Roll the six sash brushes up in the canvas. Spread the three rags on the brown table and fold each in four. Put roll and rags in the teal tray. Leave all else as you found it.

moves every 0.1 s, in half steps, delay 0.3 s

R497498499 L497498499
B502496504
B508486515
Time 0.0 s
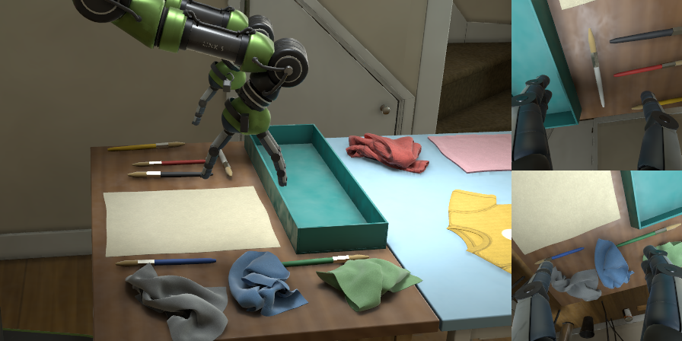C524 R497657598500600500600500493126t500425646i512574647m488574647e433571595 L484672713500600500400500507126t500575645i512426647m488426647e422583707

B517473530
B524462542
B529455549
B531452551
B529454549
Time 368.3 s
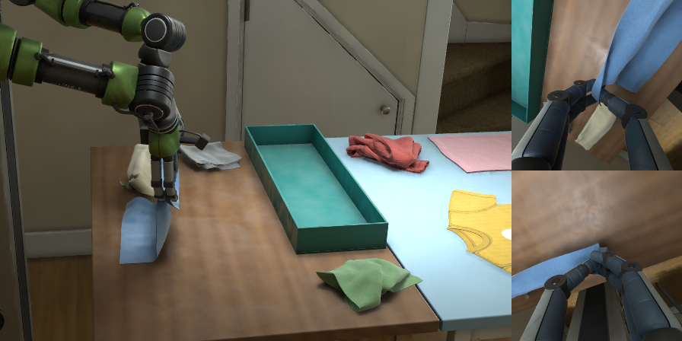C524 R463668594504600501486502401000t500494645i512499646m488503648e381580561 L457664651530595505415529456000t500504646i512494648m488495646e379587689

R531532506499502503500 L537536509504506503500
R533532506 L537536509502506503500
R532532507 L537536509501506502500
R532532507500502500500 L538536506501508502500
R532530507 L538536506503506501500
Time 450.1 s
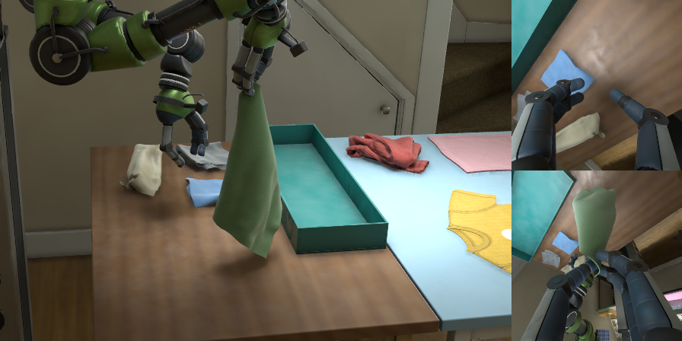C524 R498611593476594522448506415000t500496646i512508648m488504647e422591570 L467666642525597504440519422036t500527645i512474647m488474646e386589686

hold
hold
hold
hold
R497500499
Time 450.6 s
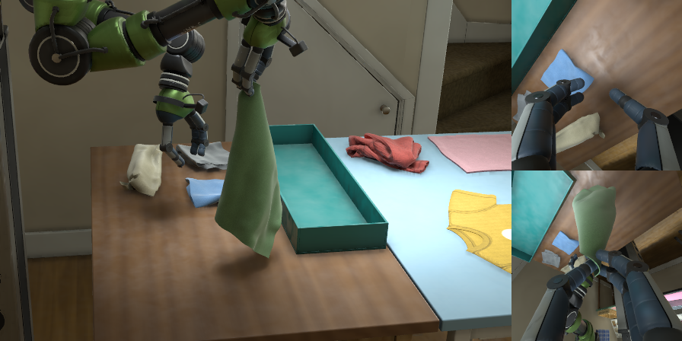C524 R497610593476595522448506415000t500496646i512508648m488504647e422591570 L467666642525597504440519422036t500527645i512474647m488474646e386589686

hold
hold
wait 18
L498496492497498495500t500499500
L497492483492494491500t500496499i500503499m500503499
L498488469485490486500t500497500i500503500m500503500
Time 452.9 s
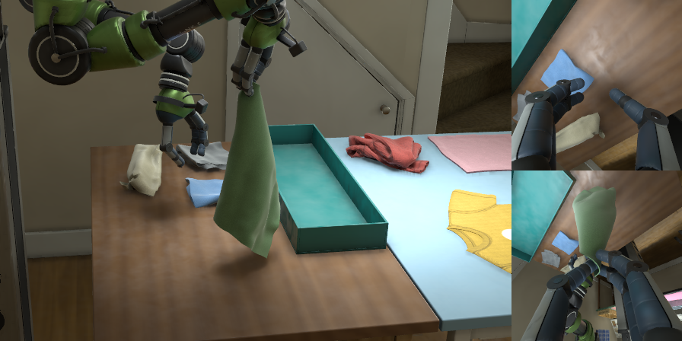C524 R497611593476595522448506415000t500496646i512508648m488504647e422591570 L467666642525597504440519422036t500527645i512474647m488474646e386589686

L498484460479486480500t500497500i500503500
L500480454477484476500t500493498i500506499m500506499
L500478452477484476500t500499500i500501500m500501500
L502480451478484478500t500502501
L504480450479482480500i500498501m500498501
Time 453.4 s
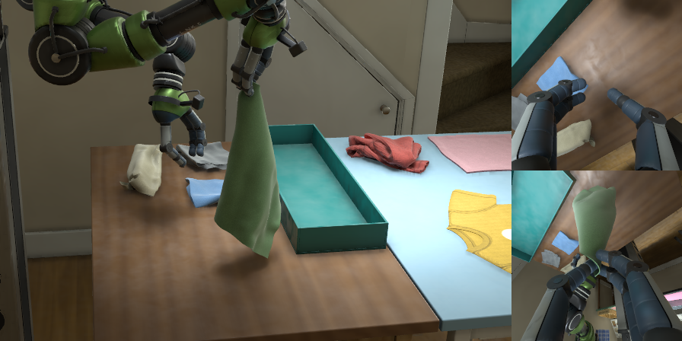C524 R497611593476595522448506415000t500496646i512508648m488504647e422591570 L467663635536593497449517416027t500522645i512478646m488478646e381588690

L504482450480482481500
L508482449483482482500i500499500
L508482449487482485500
L510482448488482486500
L510482448488484486500
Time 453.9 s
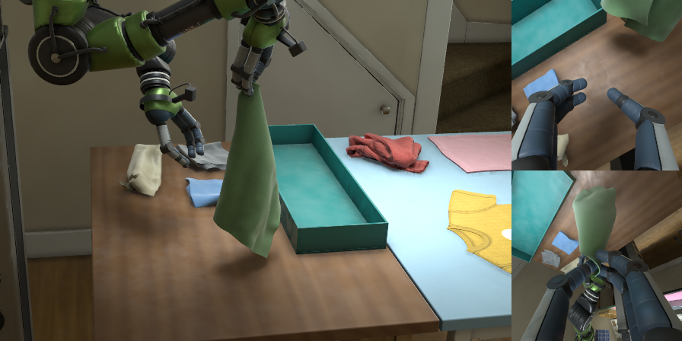C524 R497611593476595522448506415000t500496646i512508648m488504647e422591570 L469659624551585490463511408029t500524646i512478647m488477647e381586697

L512484447489484488500
L513484449490484490500
L514484448492484491500
L516486447493484492500
L517486449494484494500
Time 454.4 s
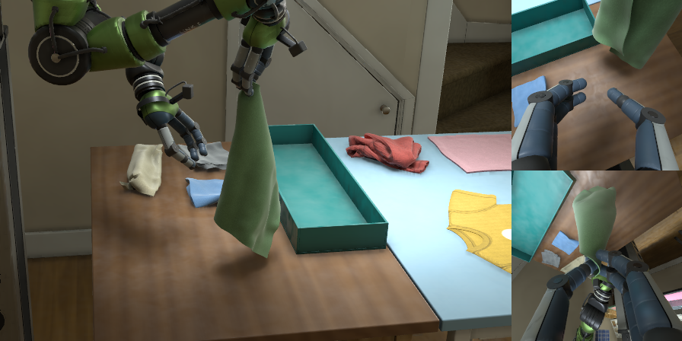C524 R497611593476595522448506415000t500496646i512508648m488504647e422591570 L472655612561579490477506403030t500524646i512477646m488477647e388588698

L520488450495486496500
L521490451497488495500
L519494460499492498500
L515496469499494498500
L508498482
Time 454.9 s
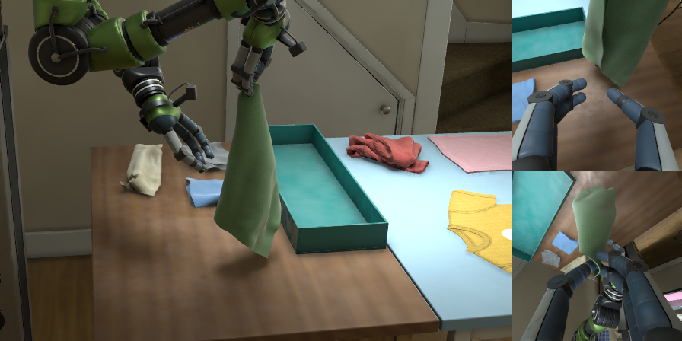C524 R497611593476595522448506415000t500496646i512508648m488504647e422591570 L476652602565576494488503401030t500524646i512477646m488477647e394590693

hold
hold
hold
hold
hold
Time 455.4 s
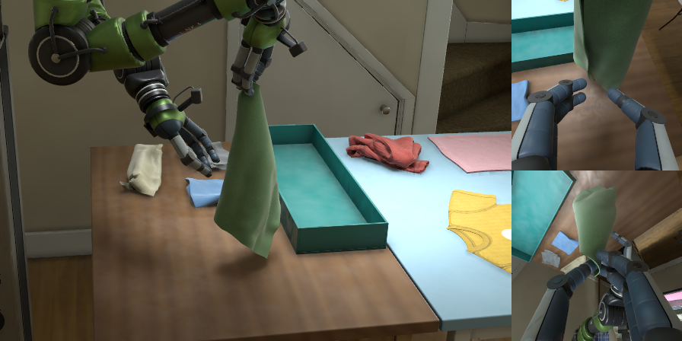C524 R497611593476595522448506415000t500496646i512508648m488504647e422591570 L479652597566575496491503400030t500524646i512477646m488477647e399591688

hold
L497500502
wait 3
L502502503
L506504506
L511508508
L514510508
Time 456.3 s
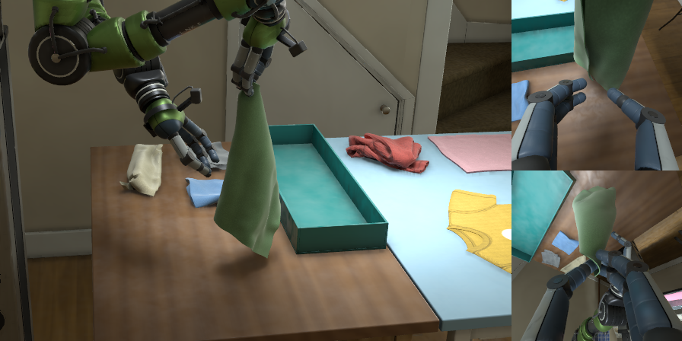C524 R497611593476595522448506415000t500496646i512508648m488504647e422591570 L479652597566575496491503400030t500524646i512477646m488477647e399591688

L518512511
L519512513
L519512510
L519512510
L519510510
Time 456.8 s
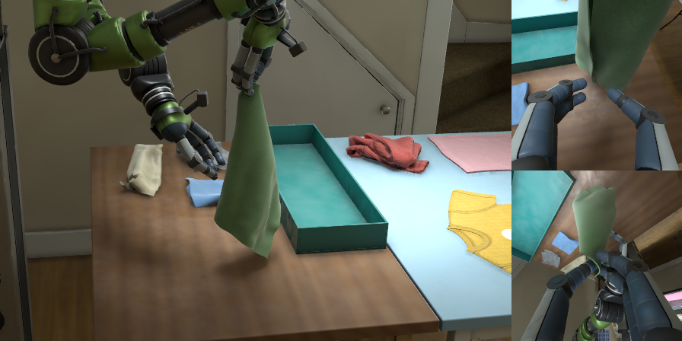C524 R497611593476595522448506415000t500496646i512508648m488504647e422591570 L482654599566575496491503400030t500524646i512477646m488477647e399591687

L520510512
L519510510
L519510510
L516508507
L513506507
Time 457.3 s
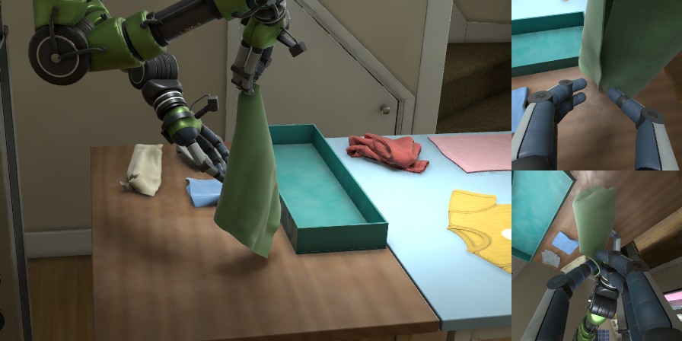C524 R497611593476595522448506415000t500496646i512508648m488504647e422591570 L487657601566575496491502400030t500524646i512477646m488477647e399591685

hold
hold
hold
hold
hold
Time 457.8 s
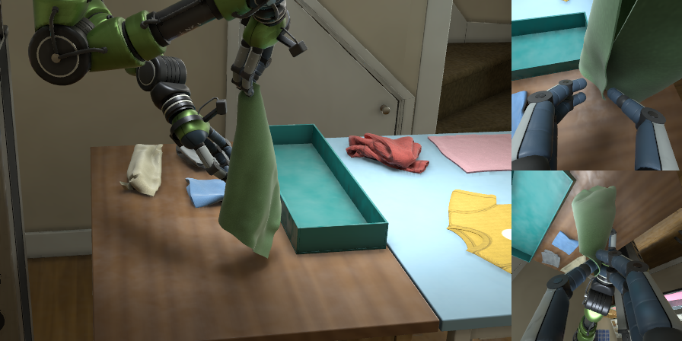C524 R497611593476595522448506415000t500496646i512508648m488504647e422591570 L491659603566575496491502400030t500524646i512477646m488477647e400591684

hold
L501500502
L505500504
L506502503
L506502503
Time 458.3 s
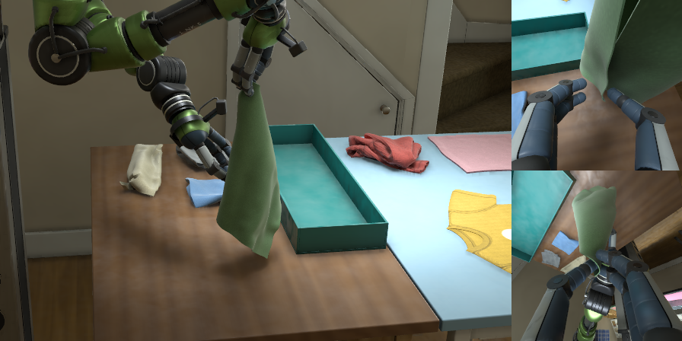C524 R497611593476595522448506415000t500496646i512508648m488504647e422591570 L491659603566575496491503400030t500524646i512477646m488477647e400591684

hold
hold
hold
hold
hold
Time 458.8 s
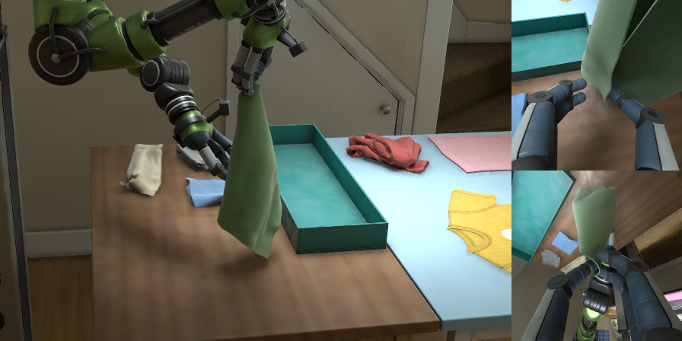C524 R497611593476595522448506415000t500496646i512508648m488504647e422591570 L492659603566575496491503400030t500524646i512477646m488477647e400591683

Lt500495500i500505500m500505500
hold
Lt500495500i500505500m500505500
Lt500495500i500505500m500505500
Lt500495500i500505500m500505500
Lt500495500i500505500m500505500
Lt500495500i500505500m500505500
Lt500495500i500505500m500506500
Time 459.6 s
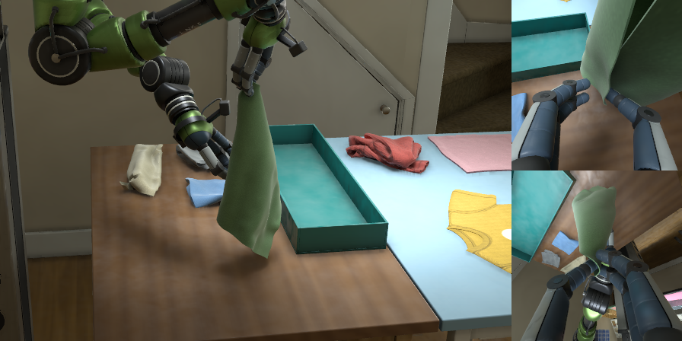C524 R497611593476595522448506415000t500496646i512508648m488504647e422591570 L492659603566575496491503400016t500517646i512484647m488484647e400591683

Lt500495500i500505500m500506500
Lt500495500i500505500m500506500
Lt500495500i500505500m500506500
Lt500494500i500505500m500506500
Lt500493499i500506499m500507499
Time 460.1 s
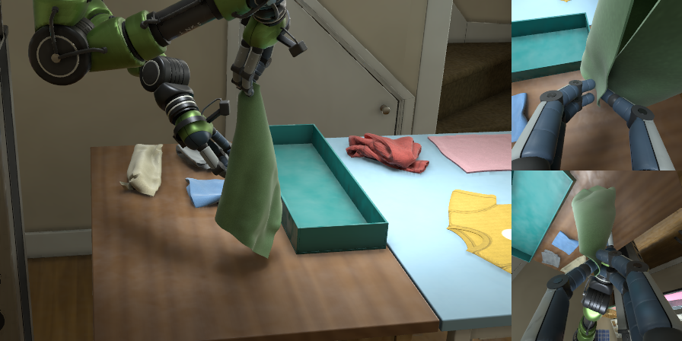C524 R497611593476595522448506415000t500496646i512508648m488504647e422591570 L492659603566575496491503400001t500510646i512491647m488492647e400591683

Lt500498499i500507499
Lt500491496i500507497m500509496
Lt500486493i500510495m500512494
Lt500481491i500513494m500515493
Li500512494
hold
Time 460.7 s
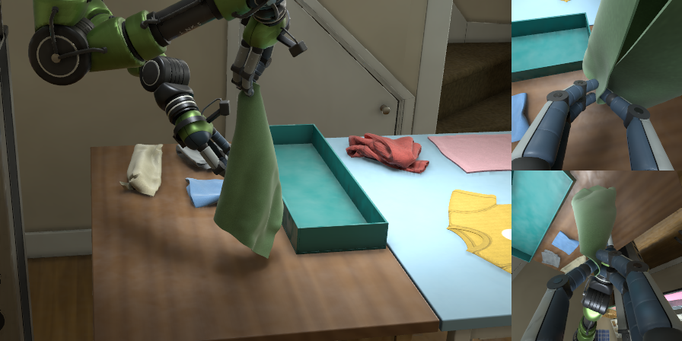C524 R497611593476595522448506415000t500496646i512508648m488504647e422591570 L492659603566575496491503400000t500508647i512495647m488495648e400591683

hold
hold
hold
hold
hold
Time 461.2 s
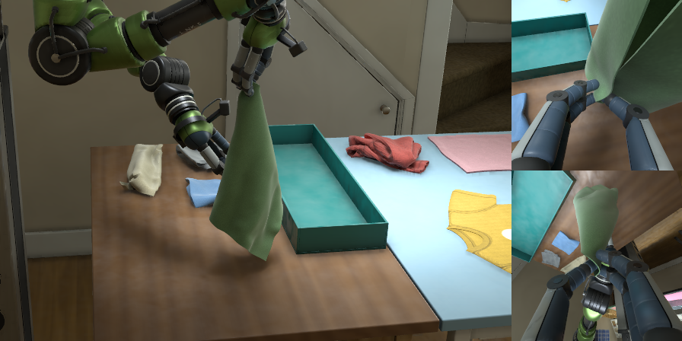C524 R497611593476595522448506415000t500496646i512508648m488504647e422591570 L492659603566575496491503400000t500507646i512495647m488495648e400591683

hold
hold
hold
hold
hold
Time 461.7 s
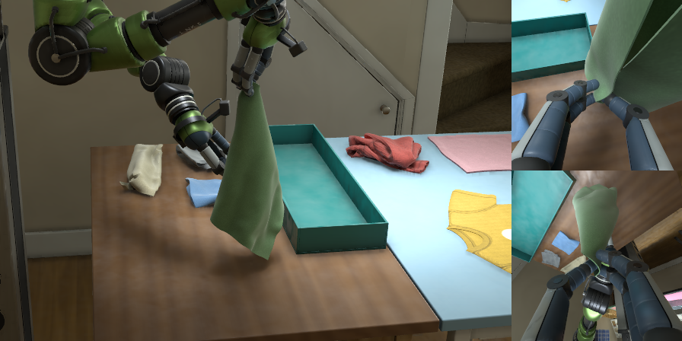C524 R497611593476595522448506415000t500496646i512508648m488504647e422591570 L492659603566575496491503400000t500507646i512495647m488495648e400591683

hold
hold
hold
hold
hold
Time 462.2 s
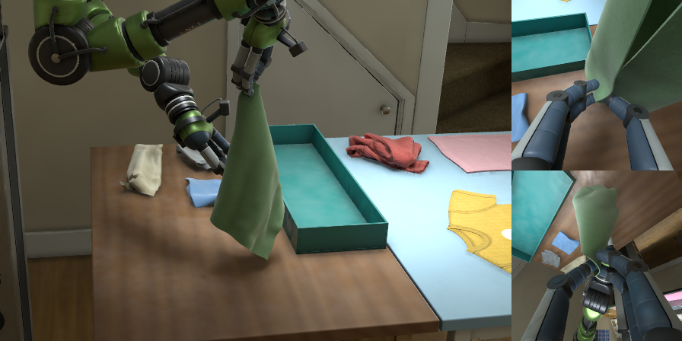C524 R497611593476595522448506415000t500496646i512508648m488504647e422591570 L492659603566575496491503400000t500507646i512495647m488495648e400591683

hold
hold
hold
R497496499498494497500 L498496505503502501500
R497496499498488492500 L497494511505504502500
R499494498497482486500 L498490517507508501500
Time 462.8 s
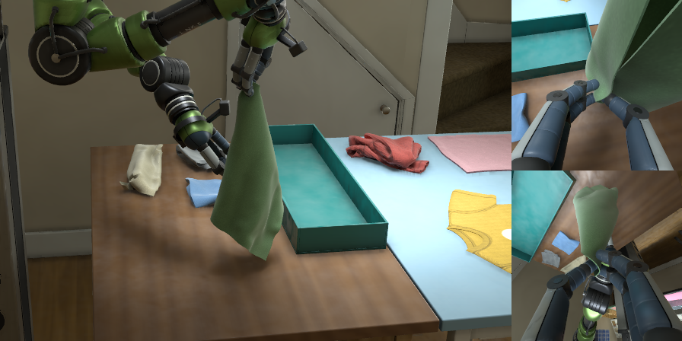C524 R497611593476595522448506415000t500496646i512508648m488504647e422591570 L492659603566575496491503400000t500507646i512495647m488495648e400591683

R499494498495478482500 L497488523510510501500
R499494498495476482500 L497486523510510501500
R500496500495478482500 L497486520507508501500
R501496497496480484500 L498488517507506501500
R501496497496482484500 L500490516507506501500
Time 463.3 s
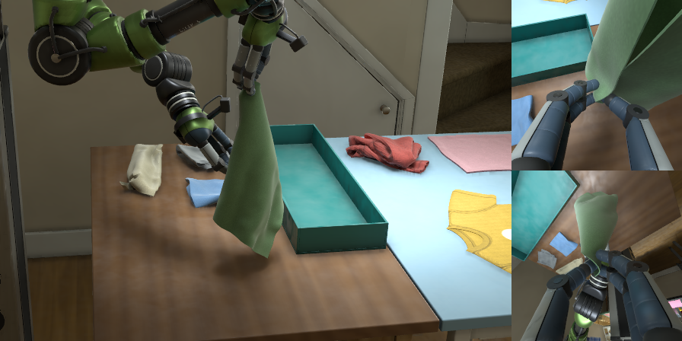C524 R498610592482597517459508409000t500496646i512508648m488504647e421591570 L492658606565576497486507401000t500507646i512495647m488495648e399591684

R499496498496482484500 L497490515507506501500
R499496498496484484500 L497488515507508501500
R499498498495484482500 L497488515507508501500
R499498498495482482500 L498488517507508501500
R497498499495482482500 L498490517507506501500
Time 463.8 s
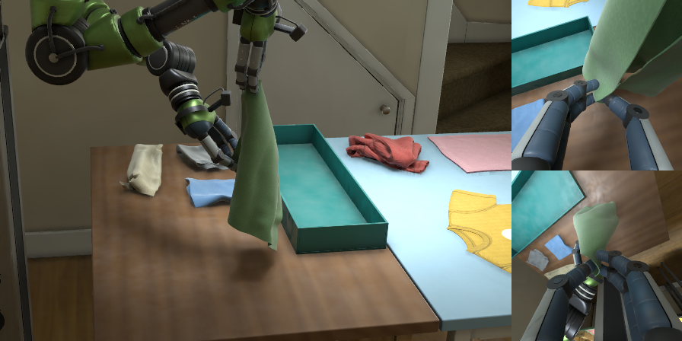C524 R499609592492599511474509404000t500496646i512508648m488504647e420591570 L492655610564577497481513403000t500507646i512495647m488495648e397591685

R497496499495482482500 L497490515507506501500
R499498498494484481500 L499488514509506500500
R499500498494482481500 L500488516510508501500
R499500498492478477500 L500486521510510501500
R499500498488472475500 L499482526513512502500
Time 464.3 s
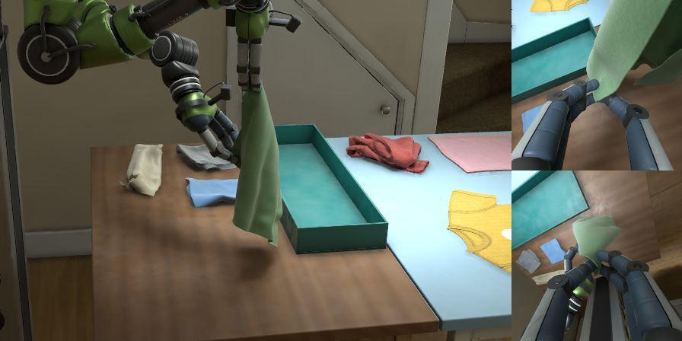C524 R499609591505600507489507401000t500496646i512508648m488504647e416591570 L492653614564577498475518405000t500506646i512495647m488495648e395591686

R501500497486468471500 L498480529514512501500
R501502497484468472500 L498478529514512501500
R501504497484468475500 L498480529514514501500
R502506499484468479500 L500480528514514501500
R502506499482468480500 L500480528515514503500
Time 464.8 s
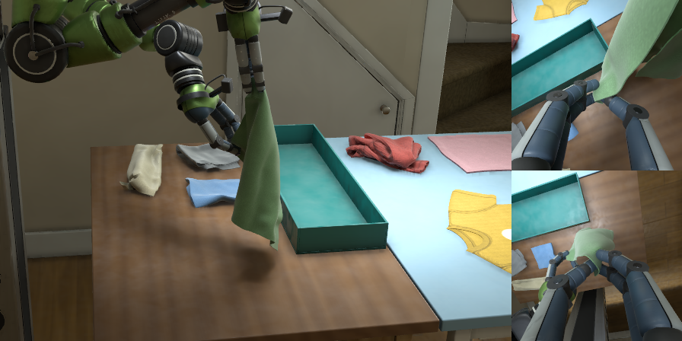C524 R500609591523597501509499400000t500496646i512508648m488504648e410590569 L492650619563578500467526409000t500506646i512495647m488495648e394590686

R502508499481468483500 L500480528515514503500
R502510499481468483500 L500480528515514503500
R502510499481468483500 L500482528514514501500
R500512500480468481500 L501482527514512501500
R500514500480468481500 L500482525514514501500
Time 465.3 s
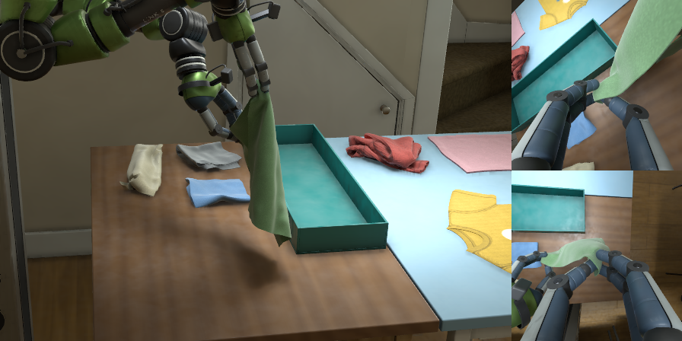C524 R501611590538592496532483407000t500496646i512508648m488504648e406589568 L492645625562579501457535417000t500506646i512495647m488495648e393590686

R500516500481470483500 L500482525517514502500
R500516500481470483500 L500482525517514502500
R501518502480468486500 L500484525515512503500
R503518501481468490500 L500484525514512501500
R503520501480468493500 L502484524514514501500
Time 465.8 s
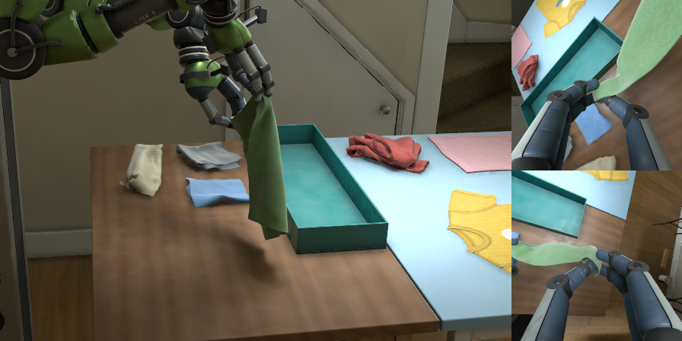C524 R502614590551586494549466420000t500496646i512508648m488504647e403588566 L492642631561579503449543426000t500506646i512495647m488495648e393590685

R501520502480468493500 L502484524514514501500
R502522503483466494500 L501486522515514503500
R502522503483466494500 L500486521515514503500
R501524502483466494500 L501484522514514501500
R499526503483466494500 L501486522514514501500
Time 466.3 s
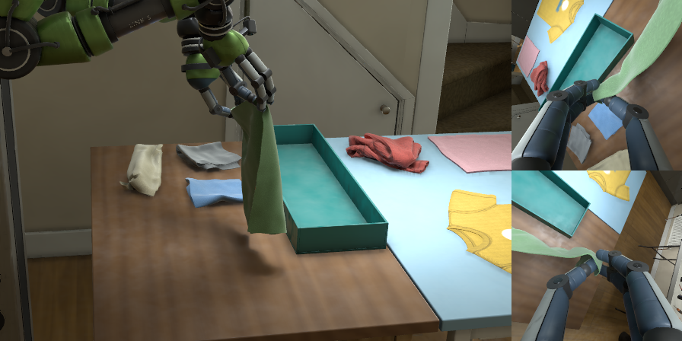C524 R503618590560580495564449442000t500496646i512508648m488504647e400588564 L493638637561579506440551438000t500506646i512495647m488495648e394591684

R500526504483466494500 L500486521514514501500
R501526506484466495500 L502486520517514502500
R501526506485466494500 L502486520515512503500
R503526505485466494500 L504486519514512501500
R501526506486468496500 L502486515514512501500
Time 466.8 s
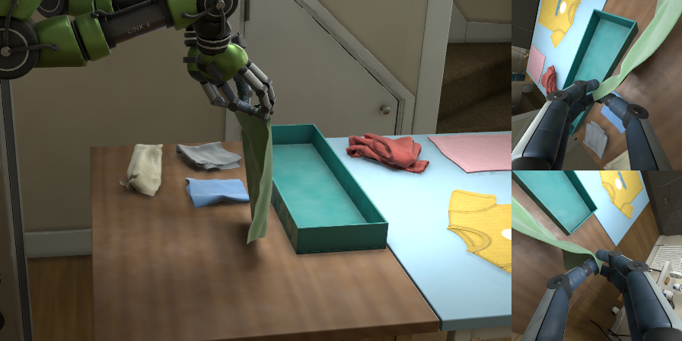C524 R504624591564577502573440468000t500496646i512508648m488504647e400588563 L493635641560579508433556451000t500506646i512495647m488495648e395591683

R501524506487470498500 L501488513514512501500
R500520504490476499500 L500490512510510501500
R499514503494482501500 L500492509507506501500
R499508503497490502500 L500496504504504500500
R498502501 L499498503
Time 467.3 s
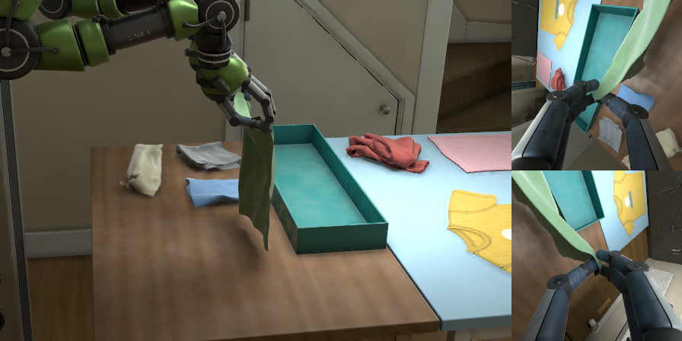C524 R505630593565576510576436494000t500496646i512508648m488504647e400588562 L494632645560579511428560465000t500506646i512495647m488495648e397591682

hold
hold
hold
hold
hold
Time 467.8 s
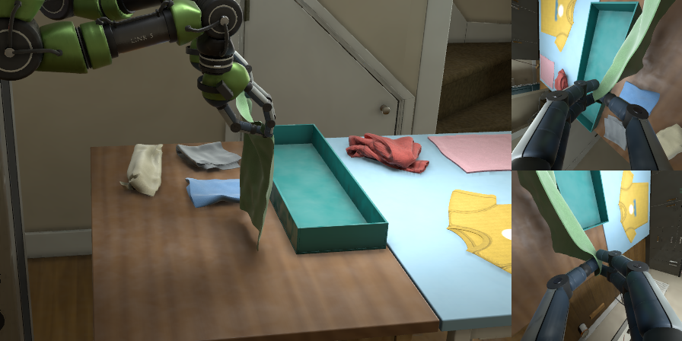C524 R505632593563577512577436500000t500496646i512508648m488504647e401588563 L495632646561579512427561468000t500506646i512495647m488495648e397591682

hold
hold
hold
hold
hold
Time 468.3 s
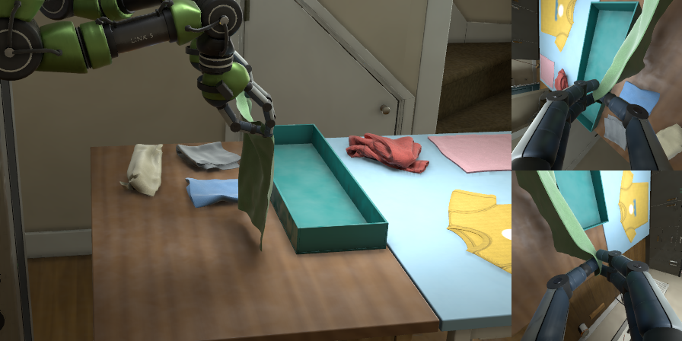C524 R505632593563577512577436500000t500496646i512508648m488504647e401588563 L495632646561579512427561468000t500506646i512495647m488495648e397591682

hold
hold
hold
hold
hold
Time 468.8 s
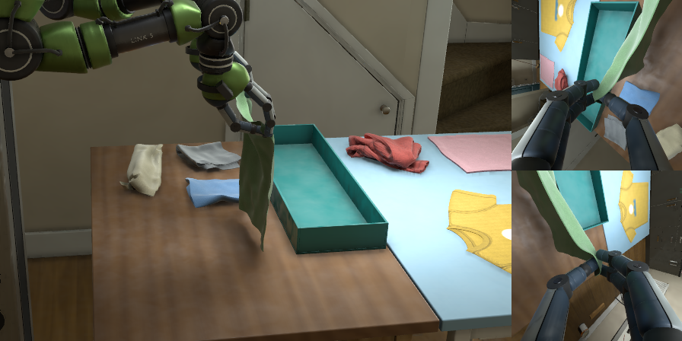C524 R505632593563577512577436500000t500496646i512508648m488504647e401588563 L495632646561579512427561468000t500506646i512495647m488495648e397591682

hold
hold
hold
hold
hold
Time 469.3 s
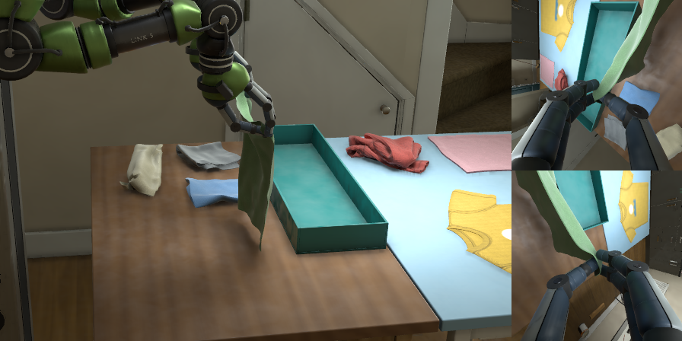C524 R505632593563577512577436500000t500496646i512508648m488504647e401588563 L495632646561579512427561468000t500506646i512495647m488495648e397591682

R502506499499498498500 L502506499
R506516499497498499500 L506516499502502499500
R507530496497496499500 L506530499503504498500
R505540493497496502500 L503542498
R497546490497496502500 L494546497503504501500
R487546489497496502500 L484546495504504503500
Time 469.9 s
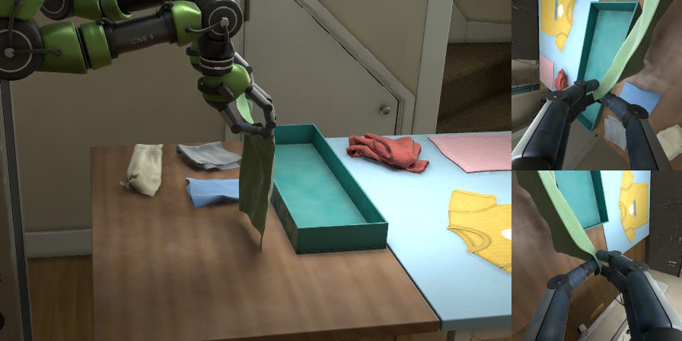C524 R506633593563576512577436501000t500496646i512508648m488504647e402588563 L495633646561578512427561469000t500506646i512495647m488495648e397591682

R476544490497496502500 L474544494504506503500
R472542491497498502500 L469542494
R467542491497498504500 L468540493501504502500
R467540491497498504500 L467540494502504503500
R466538492497498504500 L466540492502504503500
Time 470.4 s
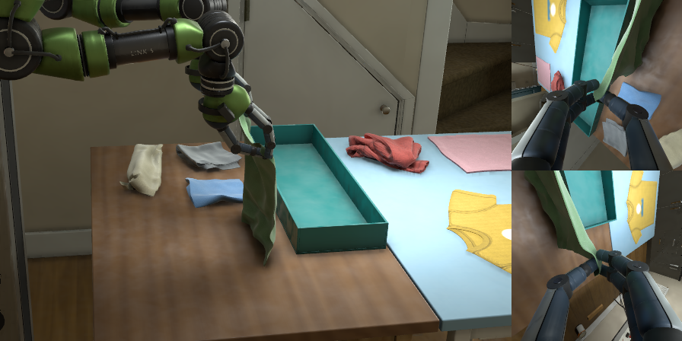C524 R504644591562578512578437505000t500496646i512508648m488504647e400587563 L493644645561579512426561473000t500506646i512495647m488495648e395591683

R466538492497498504500 L467538494500504504500
R466538492497498504500 L466538492500504504500
R466536492497498504500 L464536493500502504500
R464536493497498504500 L462536494502502503500
R464536493497498504500 L464536493502502503500
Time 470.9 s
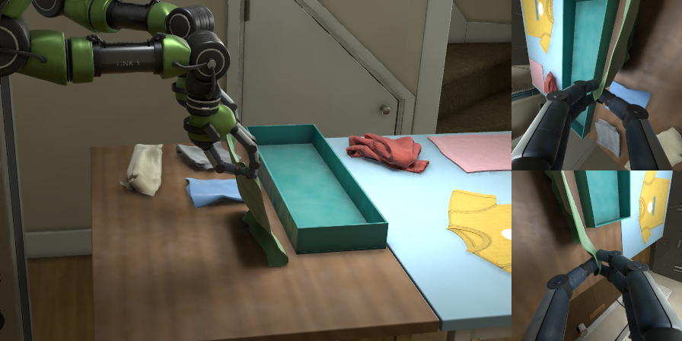C524 R497653589559580512579440508000t500496646i512508648m488504647e395586561 L486653644559580511424560476000t500506646i512495647m488495648e392590686

R464536493497498504500 L464536493500504504500
R463536491 L464536493
R463536491499498503500 L464536493500502504500
R464536493499498503500 L464536493500502504500
R462536494497498504500 L464536493500502504500
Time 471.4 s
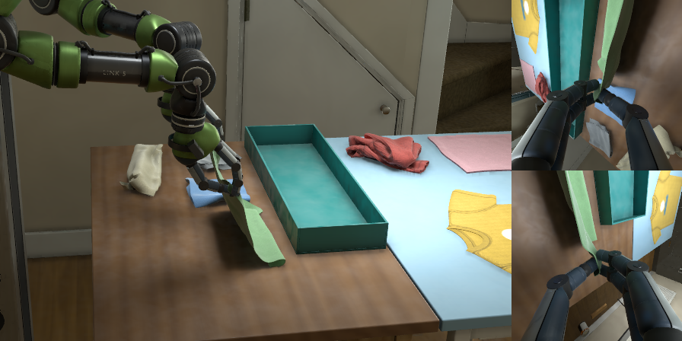C524 R489661587557582511581442510000t500496646i512508648m488504647e391584560 L478661642557582511421558478000t500506646i512495647m488495648e390590688

R464536493497498504500 L462536494500502504500
R464536493497498504500 L463536491
R464536493 L464536493500502504500
R461536492499498503500 L464536493
R461536492499498503500 L462536494500504504500
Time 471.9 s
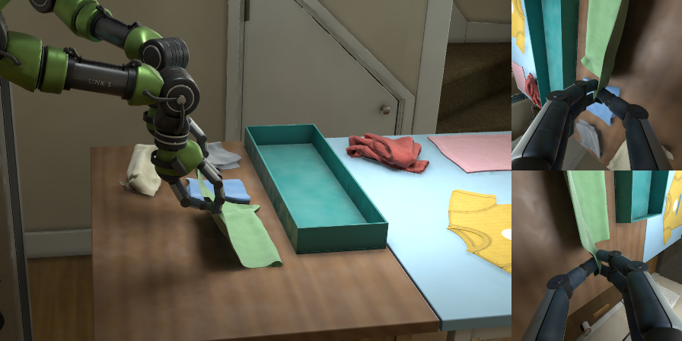C524 R481670585555583511582444512000t500496646i512508648m488504647e388583558 L470669640554583511419555479000t500506646i512495647m488495648e390589691

R462536494497498504500 L462536494
R464534493497498504500 L462534494500502504500
R464534493 L462534494500502504500
R463534491499500503500 L463534491
R461534492498500505500 L461534492500502504500
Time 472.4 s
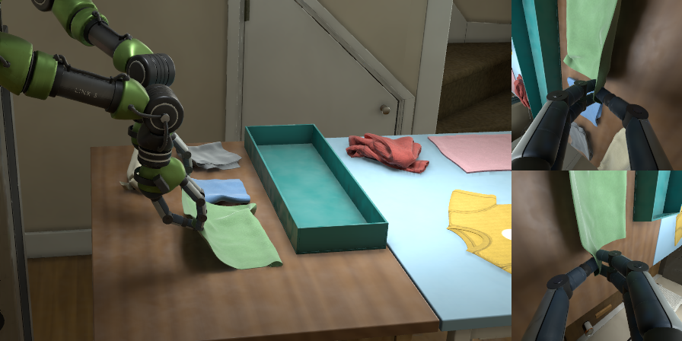C524 R473678584553584510583446514000t500496646i512508648m488504647e386581556 L462678639553584510418554481000t500506646i512495647m488495648e390589693

R461534492 L463534491
R462534494499498503500 L462534494500502504500
R461534492499498503500 L461532492
R461532492497498504500 L459532493498502505500
R458530491 L458530491
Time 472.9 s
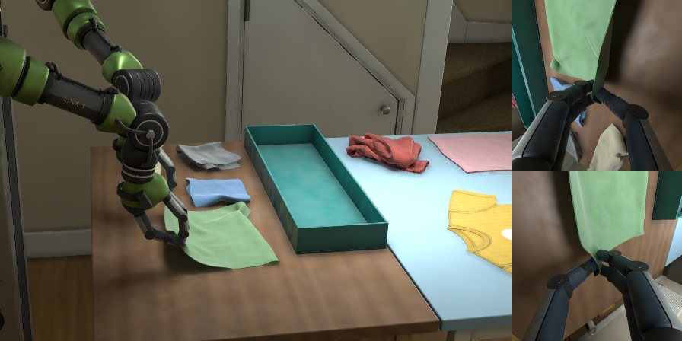C524 R464686582550586510585449515000t500496646i512508648m488504647e384580554 L453686637550586510416551482000t500506646i512495647m488495648e392589694

R457528492497498504500 L458528491498502505500
R457526492500498504500 L458526491
R464520493500500504500 L464520493500500504500
R472512495 L470514496
R483506498499500503500 L483506498499500503500
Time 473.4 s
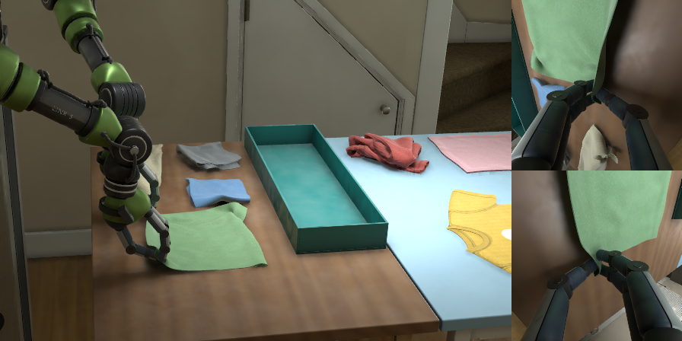C524 R455693580548587509586451517000t500496646i512508648m488504647e384580550 L444692635548587509414549483000t500505646i512495647m488495648e395589695

hold
hold
hold
hold
hold
